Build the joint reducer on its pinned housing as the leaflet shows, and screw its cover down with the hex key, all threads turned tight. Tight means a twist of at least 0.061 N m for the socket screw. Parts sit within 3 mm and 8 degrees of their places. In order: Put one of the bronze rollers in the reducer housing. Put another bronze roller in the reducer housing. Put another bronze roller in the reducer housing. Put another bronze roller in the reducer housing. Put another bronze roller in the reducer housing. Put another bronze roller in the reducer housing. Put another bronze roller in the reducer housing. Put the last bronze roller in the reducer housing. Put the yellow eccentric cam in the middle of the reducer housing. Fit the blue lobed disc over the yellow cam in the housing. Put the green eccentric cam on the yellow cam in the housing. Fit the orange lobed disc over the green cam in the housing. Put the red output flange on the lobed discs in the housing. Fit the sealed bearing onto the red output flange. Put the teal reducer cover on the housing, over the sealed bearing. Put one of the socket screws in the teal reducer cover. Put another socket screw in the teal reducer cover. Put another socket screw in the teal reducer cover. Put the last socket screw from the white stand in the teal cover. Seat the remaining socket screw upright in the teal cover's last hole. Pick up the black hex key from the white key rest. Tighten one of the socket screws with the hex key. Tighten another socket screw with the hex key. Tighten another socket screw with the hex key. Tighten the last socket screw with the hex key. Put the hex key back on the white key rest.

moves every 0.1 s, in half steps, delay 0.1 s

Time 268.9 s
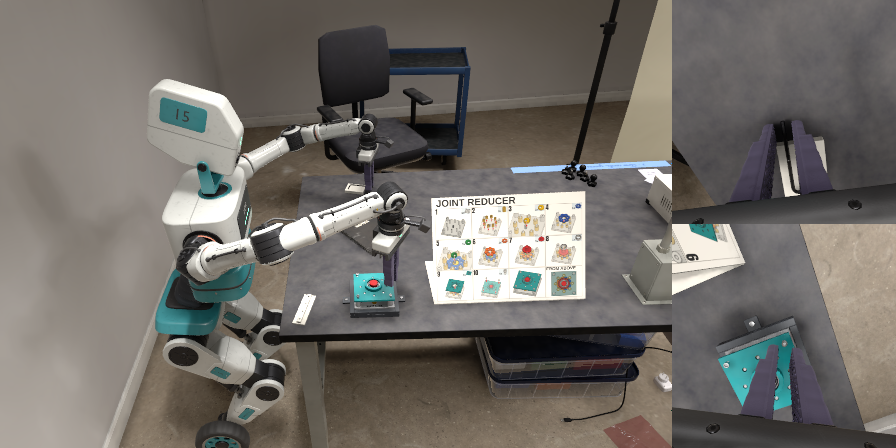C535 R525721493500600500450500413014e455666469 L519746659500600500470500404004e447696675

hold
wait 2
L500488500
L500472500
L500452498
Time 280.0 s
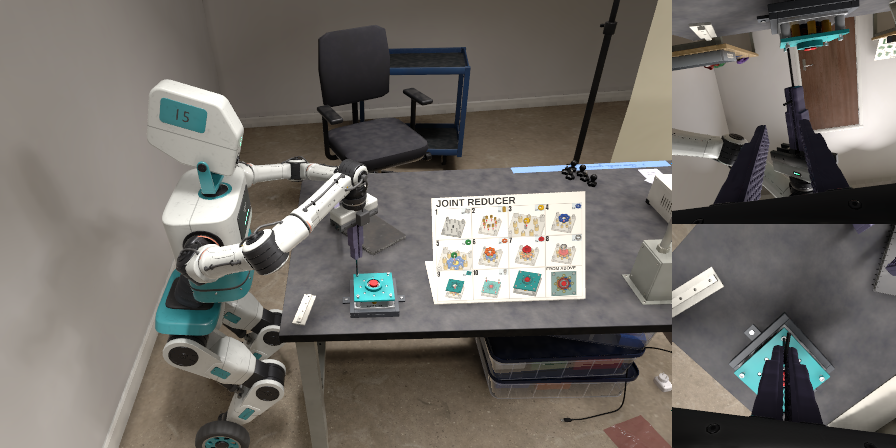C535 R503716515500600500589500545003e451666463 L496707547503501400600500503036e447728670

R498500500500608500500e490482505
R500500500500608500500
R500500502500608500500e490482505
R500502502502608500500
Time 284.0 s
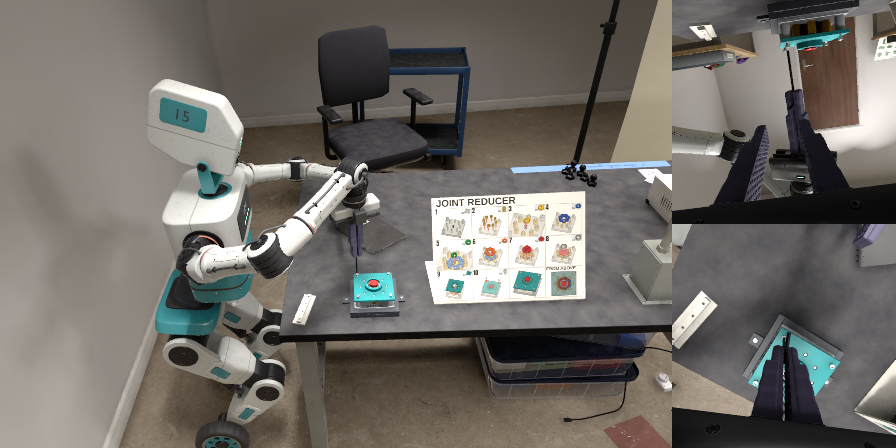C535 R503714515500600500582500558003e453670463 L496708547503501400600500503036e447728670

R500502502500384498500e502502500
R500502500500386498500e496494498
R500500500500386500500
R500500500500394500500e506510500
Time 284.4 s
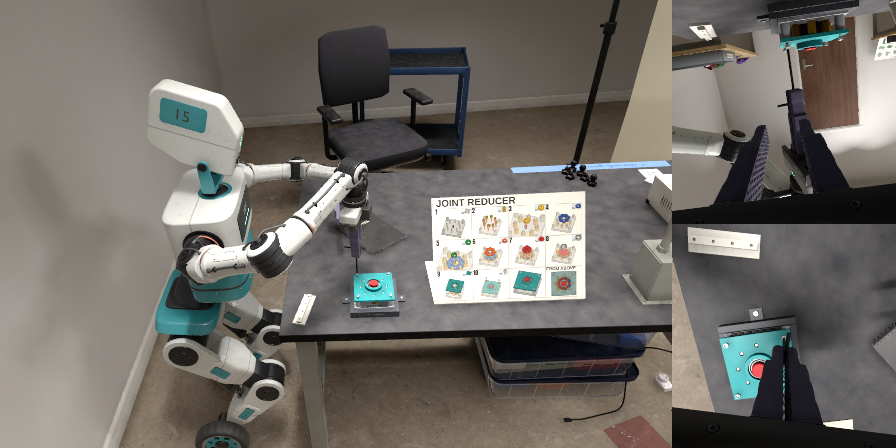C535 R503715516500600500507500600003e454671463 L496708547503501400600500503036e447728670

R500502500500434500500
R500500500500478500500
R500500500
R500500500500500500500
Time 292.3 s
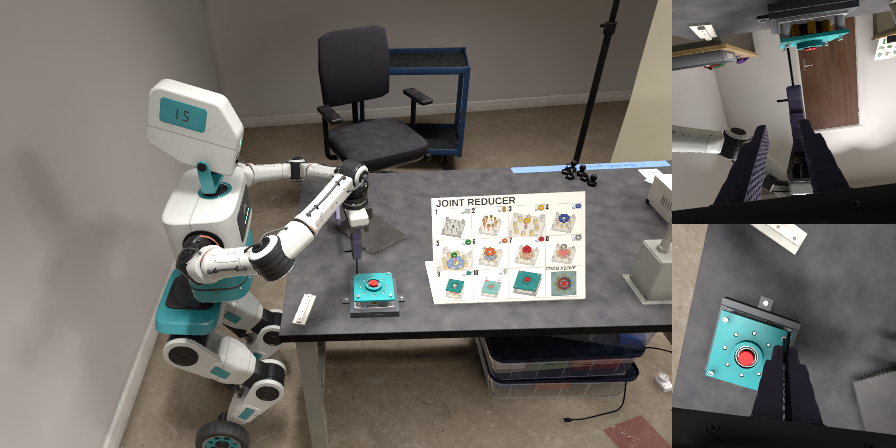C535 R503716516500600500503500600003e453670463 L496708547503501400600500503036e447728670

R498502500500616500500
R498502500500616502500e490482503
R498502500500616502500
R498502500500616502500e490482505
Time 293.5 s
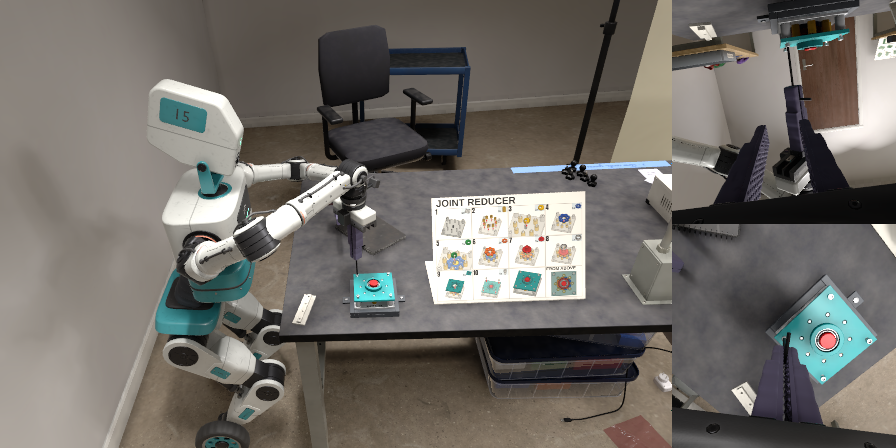C535 R502716516500600500542500409003e446658466 L496708547503501400600500503036e447728670

R500502502500616500500
R500500500502616500500
R500500500502616500500
R500500502500616500500e500502500
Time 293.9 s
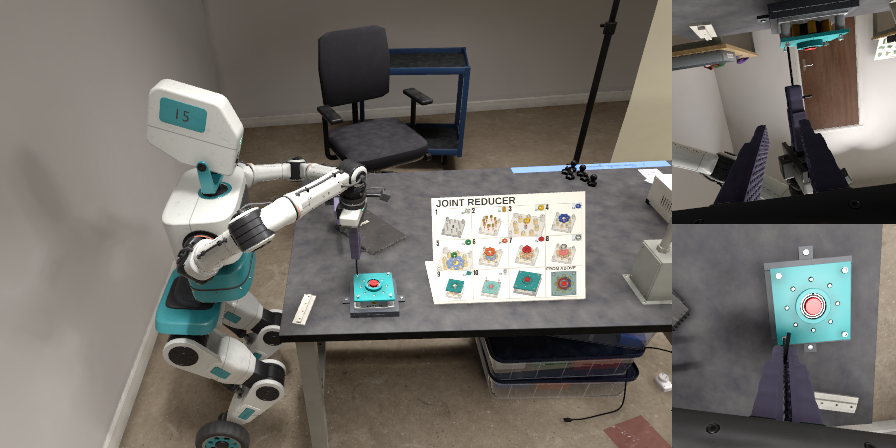C535 R502716516500600500455500410003e444654468 L496708547503501400600500503036e447728670

R500502502500616502500
R500500500502616502500e502502498
R500500500502616500500e502504496
R500502500500616500500
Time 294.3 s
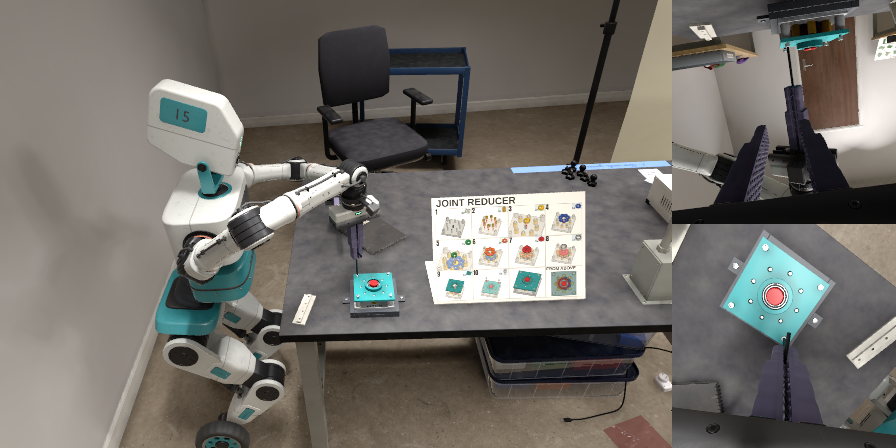C535 R503716516500600500402500479003e444654468 L496708547503501400600500503036e447728670

R500500500500606500500
R500490500500560500500
R500482500500504500500
R498480500500446500500
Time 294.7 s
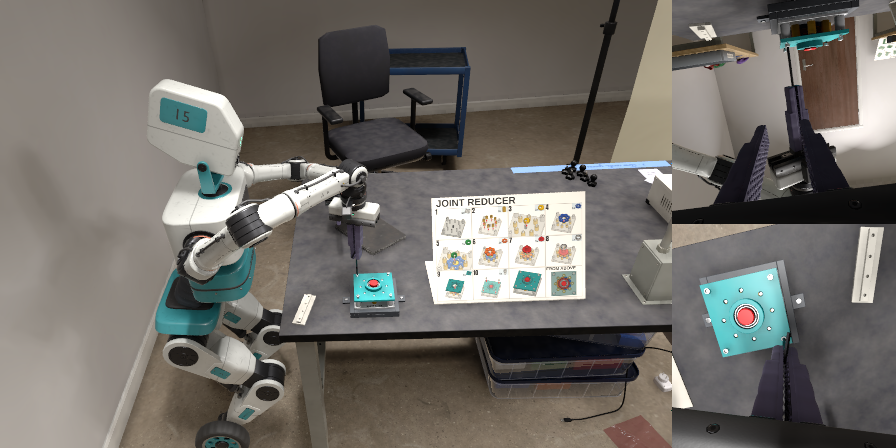C535 R503715516500600500407500536003e443653469 L496708547503501400600500503036e447728670

R498492500500404500500
R502500500500388500500e515522487
R500502500500386500500
R500502498500386500500e508514493
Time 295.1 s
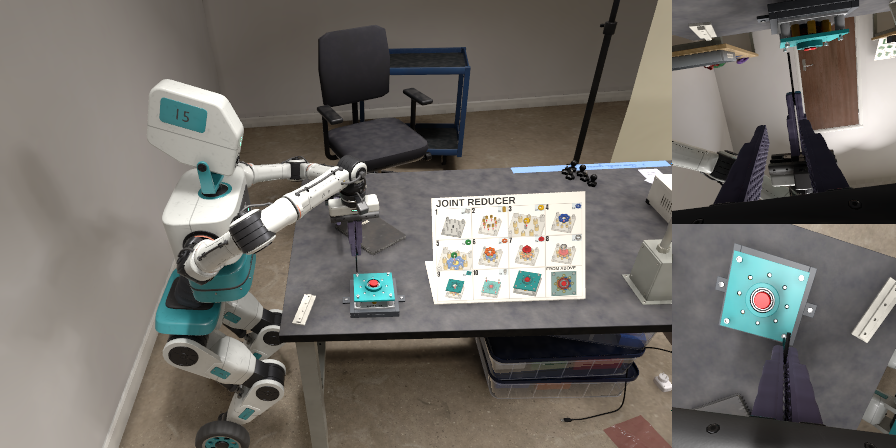C535 R502714516500600500406500466003e446657466 L496707547503501400600500503036e447728670

R500502498500386500500
R500500500498386500500e510516495
R500502500498386500500
R500502500500386500500e510518493
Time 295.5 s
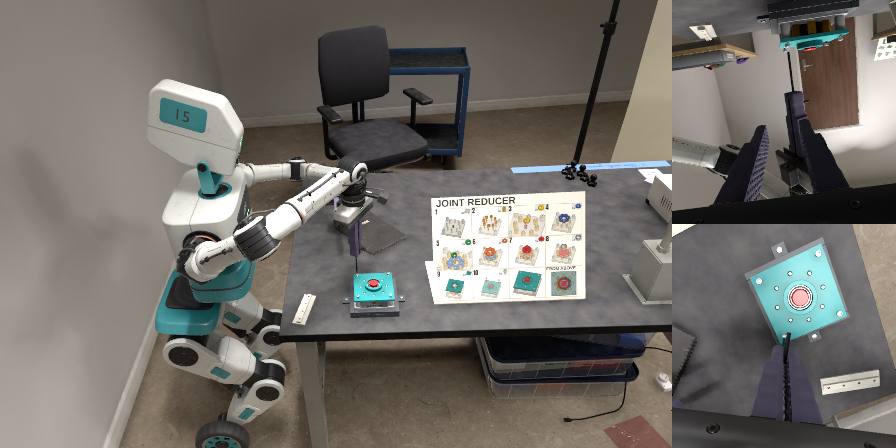C535 R502714516500600500466500406003e449661465 L496708547503501400600500503036e447728670

R500502498500384500500
R500500500500384500500
R500502500500386500500e510516495
R500502498500386500500
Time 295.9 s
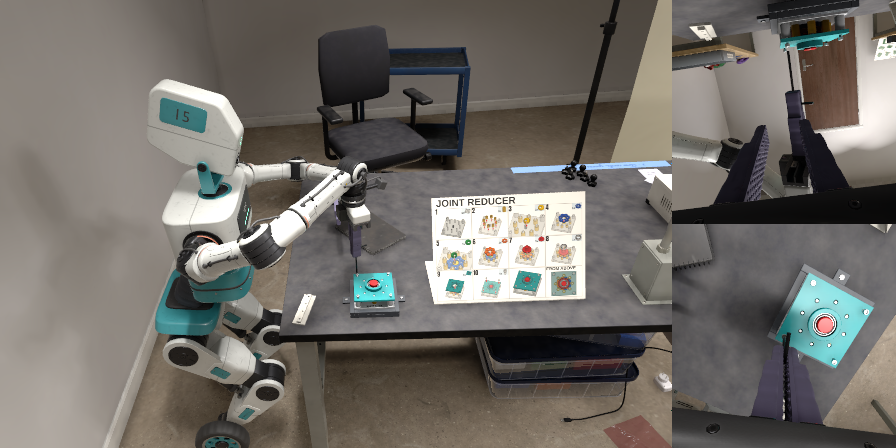C535 R502714516500600500551500414003e451665464 L496708547503501400600500503036e447728670

R500502500500386498500
R502502500500386498500e508514497
R502502500500386500500
R500500500500384500500
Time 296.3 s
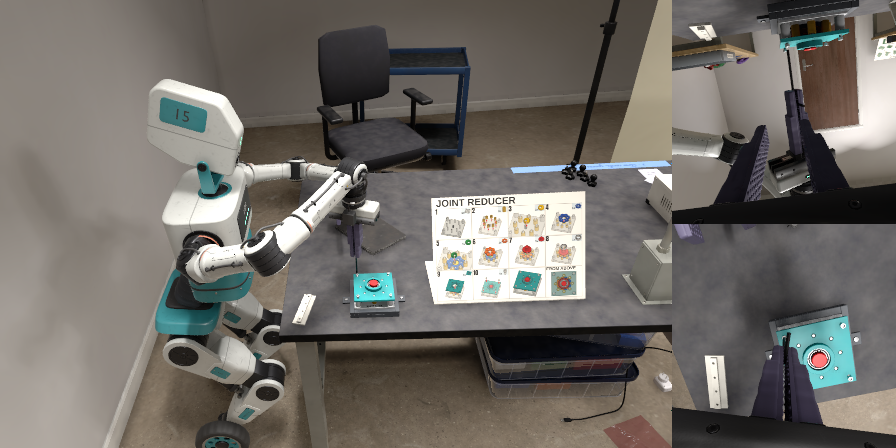C535 R502714515500600500599500485003e453669463 L496708547503501400600500503036e447728670

R500502500500384500500e506512500
R500502500500386498500e496494500
R500500502500386498500
R502500502500386498500e504504500
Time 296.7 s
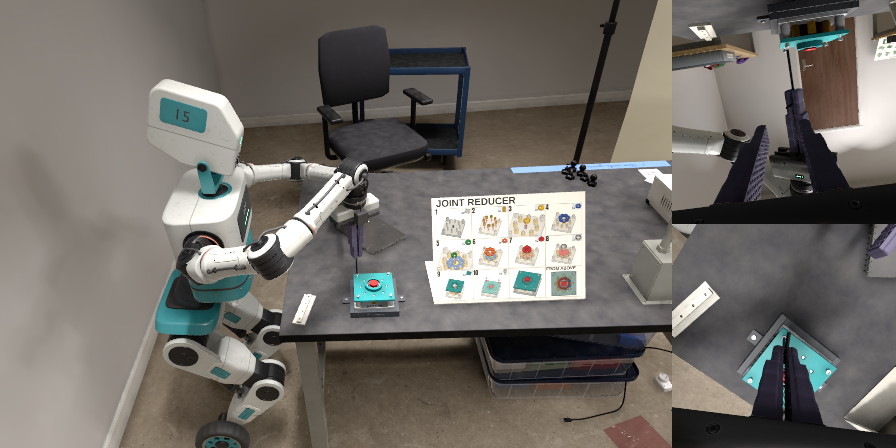C535 R502715516500600500574500567003e454671463 L496708547503501400600500503036e447728670

R502502500500386500500e498494500
R500502500500384500500
R500502502500392500500e504508500
R500502500500434500500
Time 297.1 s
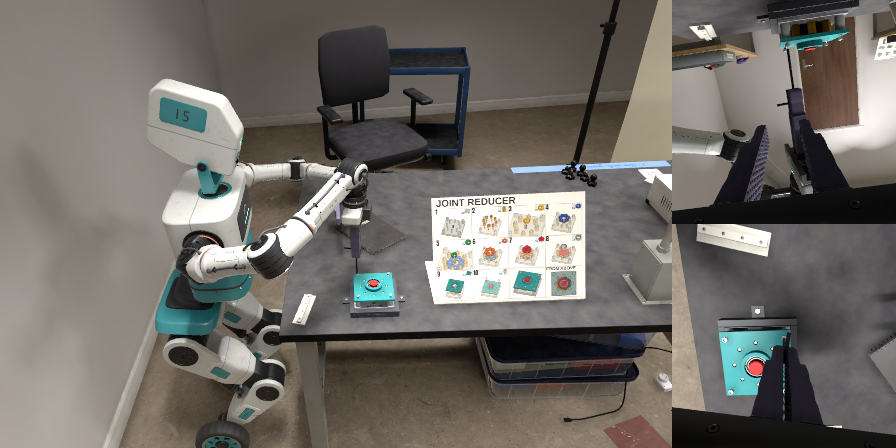C535 R503715516500600500496500600003e454671463 L496708547503501400600500503036e447728670

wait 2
R500500500500500500500
hold
R500502500
R502504500
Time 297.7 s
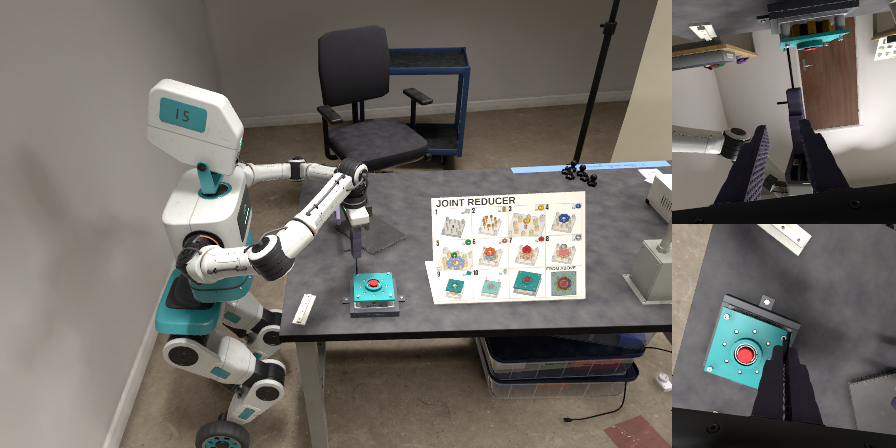C535 R503715516500600500477500597003e454671463 L496708547503501400600500503036e447728670

R502506500
R500508500
hold
hold
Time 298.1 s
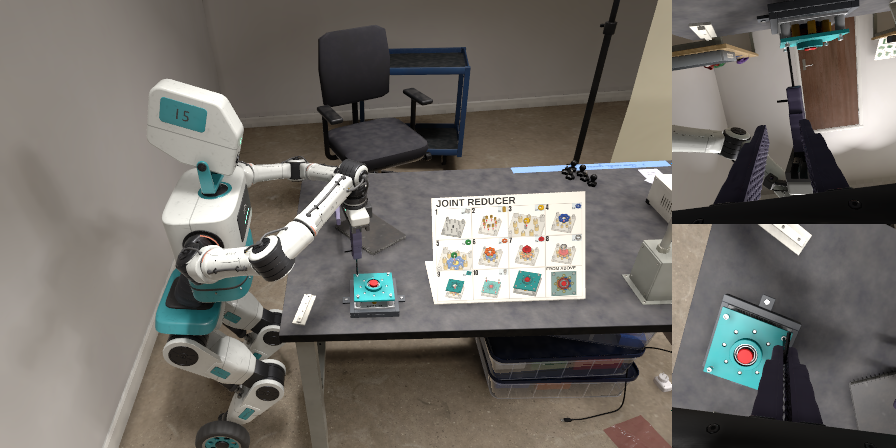C535 R503716516500600500477500597003e454672463 L496708547503501400600500503036e447728670

hold
R500502500500550500500
R500500500500600500500e492486501
R500500500500614500500
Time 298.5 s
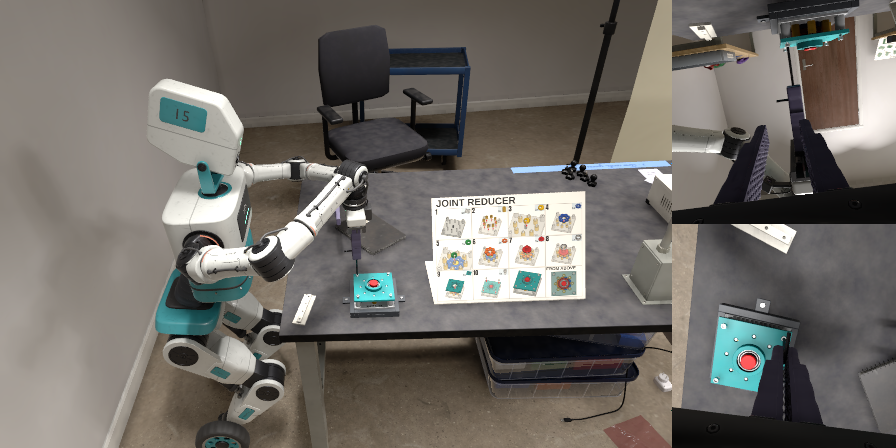C535 R503716516500600500515500599003e454671463 L496708547503501400600500503036e447728670

R500500500500614500500e490484503
R500500500500616500500
R500500500500616500500e490482503
R498500500500616500500
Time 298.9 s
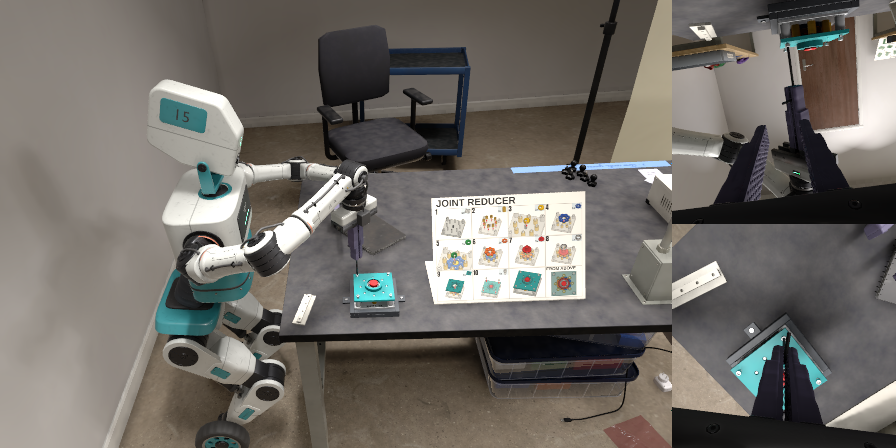C535 R503716515500600500586500551003e452667463 L496708547503501400600500503036e447728670

R498500500500616500500e490482503
R498500500502616500500
R500500500502616502500e488480505
R500500502500616502500
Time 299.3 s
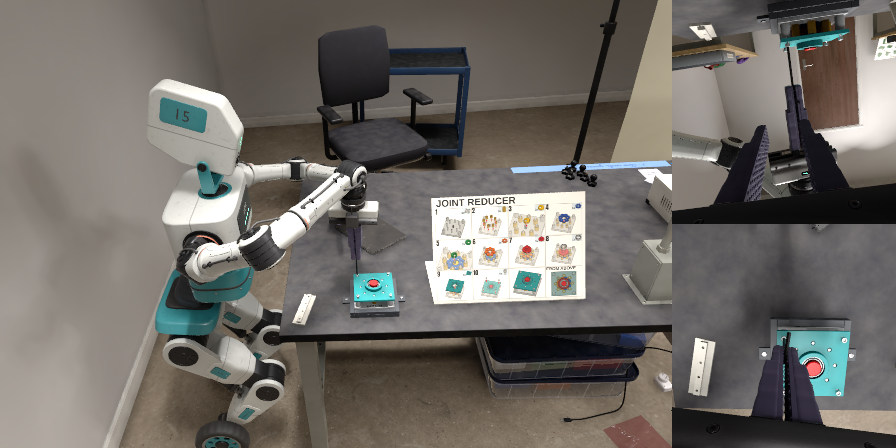C535 R502716515500600500594500465003e449663464 L496708547503501400600500503036e447728670

R500500502500616500500e491480509
R500500502500616500500
R500500502502616500500e487478509
R500500502502616500500
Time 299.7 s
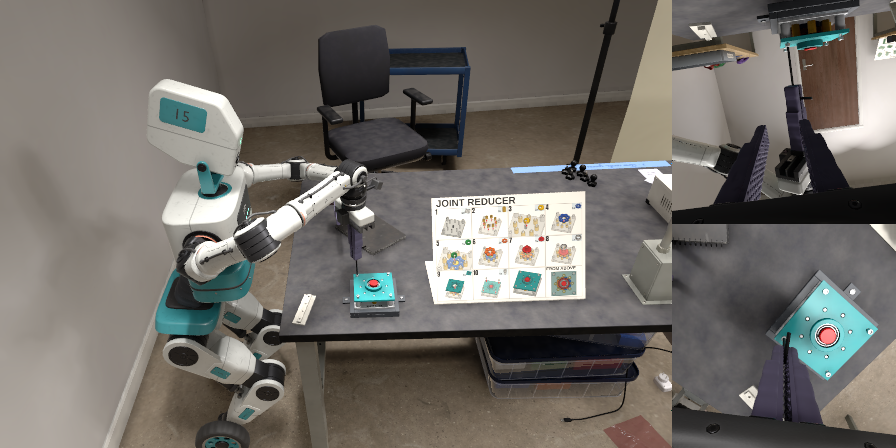C535 R502716516500600500531500405003e447659466 L496708547503501400600500503036e447728670

R500500502500616500500e487478511
R500500502500614500500
R500500502500614500500
R500500500502616500500e496494502
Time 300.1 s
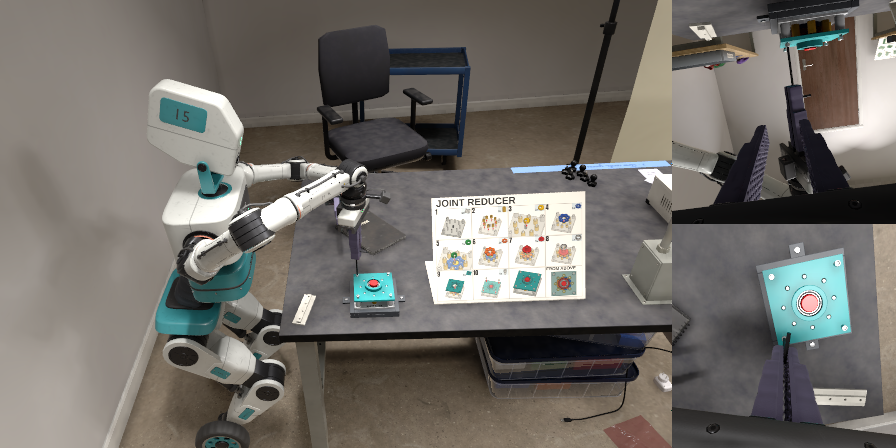C535 R502717516500600499446500416003e444654468 L496708547503501400600500503036e447728670

R500500500502616500500e502504496
R500500500500616500500
R500500502500616500500e500500502
R500500500500616500500
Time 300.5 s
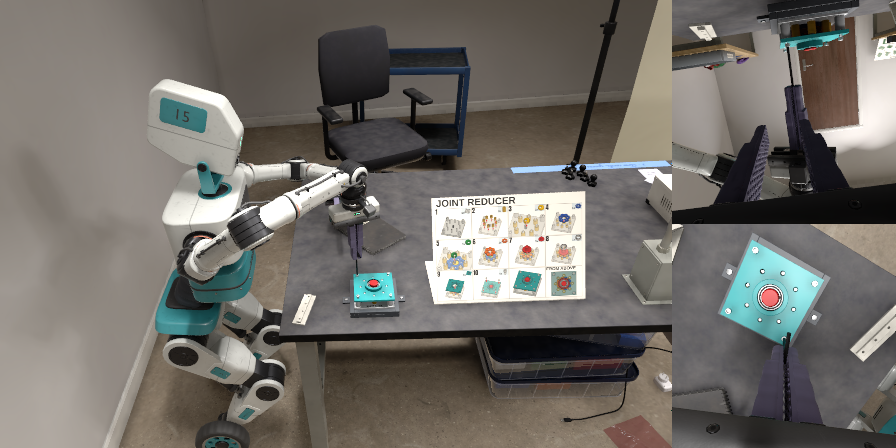C535 R503717516500600499401500489003e444654468 L496708547503501400600500503036e447728670

R500500500502606500500
R500490500502560500500
R500482502500504500500e497490508
R500482502500446500500e502500500
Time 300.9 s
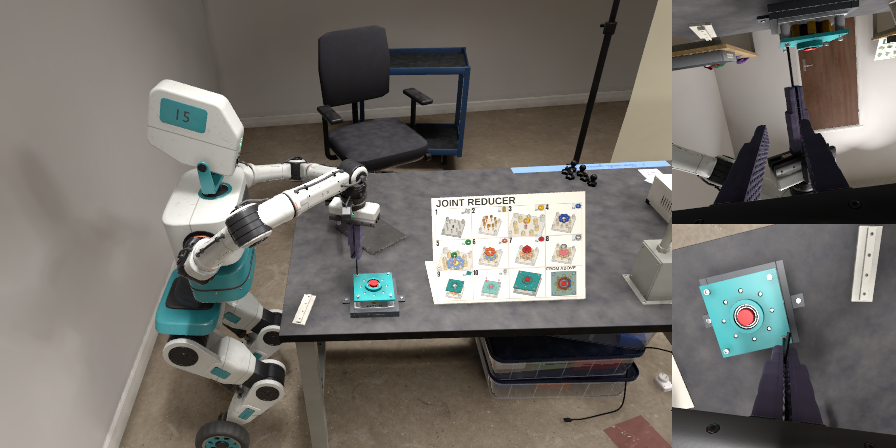C535 R503715516500600500406500534003e443652470 L496708547503501400600500503036e447728670

R500494498500404500500e511516489
R500500498500388500500
R500500498500386500500
R498502500498386500500e511520491
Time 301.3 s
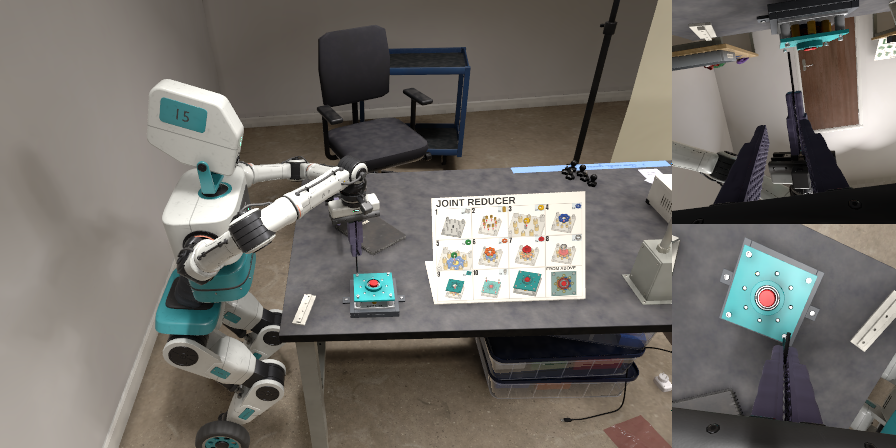C535 R502714516500600500410500456003e446657467 L496708547503501400600500503036e447728670

R500502500498386500500e506508498
R500500500500386500500
R500500498500386500500e509518491
R500504498500386500500
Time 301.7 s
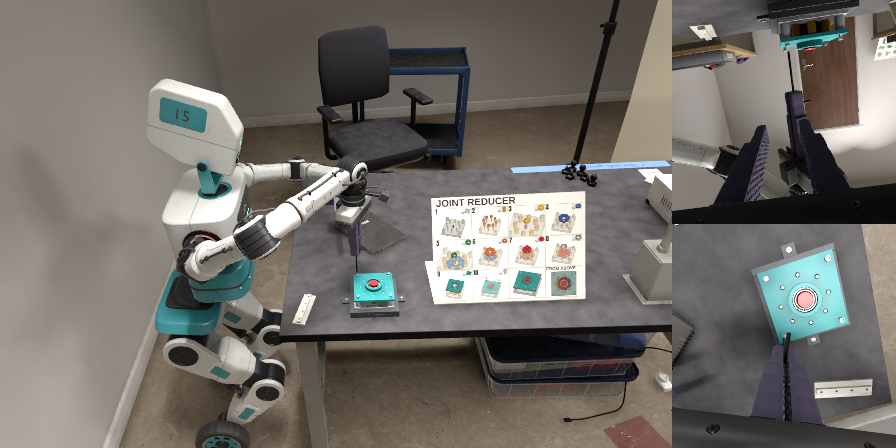C535 R502714516500600500477500403003e448660465 L496708547503501400600500503036e447728670

R500502500500386500500e510518493
R500502500500386500500
R500500500500384500500
R502502498500384498500e508516495
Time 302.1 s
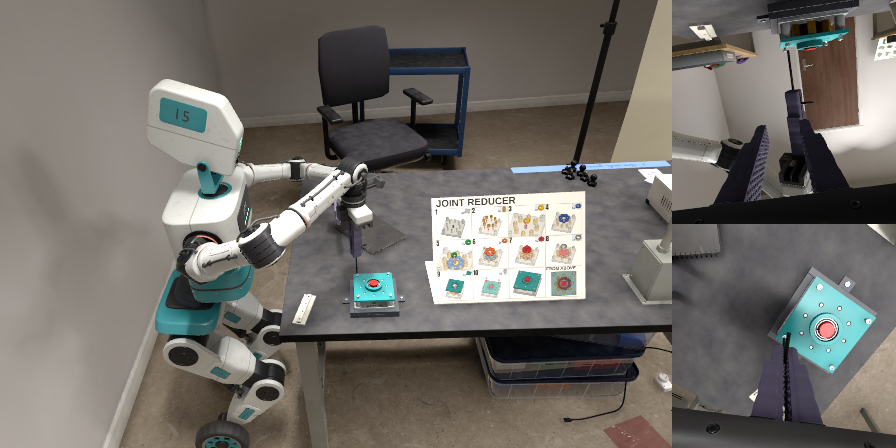C535 R502714516500600500561501421003e451665464 L496708547503501400600500503036e447728670

R502502498500386498500
R500500500498386500500
R500502500498386500500e510514499
R500502500500386500500
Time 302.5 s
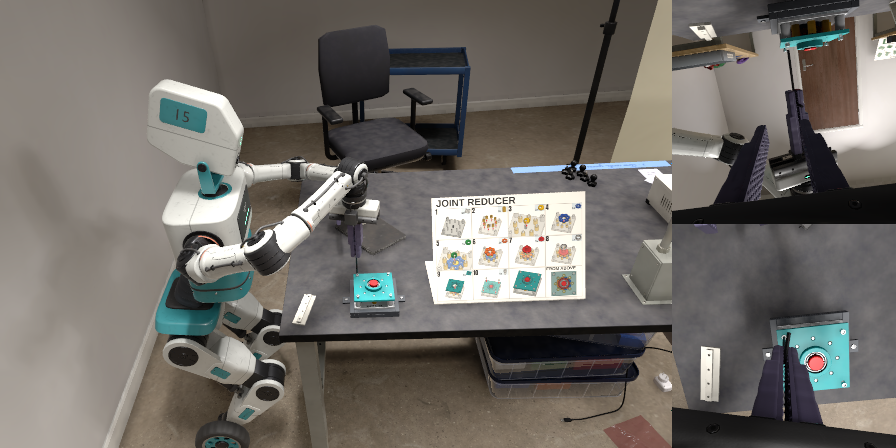C535 R503715515500600500600500496003e453668463 L496708547503501400600500503036e447728670

R500500500502386498500e508514497
R502502500500386500500
R500502500500384500500e500500500
R500502502500384500500e498494500
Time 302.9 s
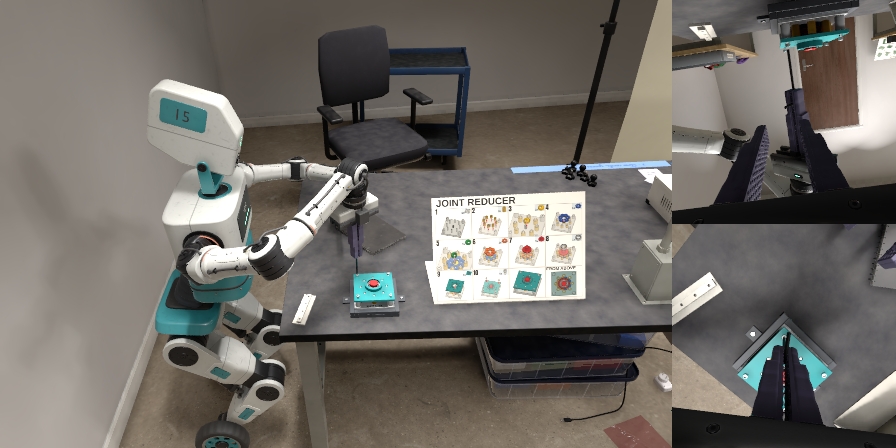C535 R503715515499600500566500575003e454671463 L496708547503501400600500503036e447728670

R500500502500386498500
R500502502500386498500e498500498
R500502500500394500500e496494500
R500498500500434500500
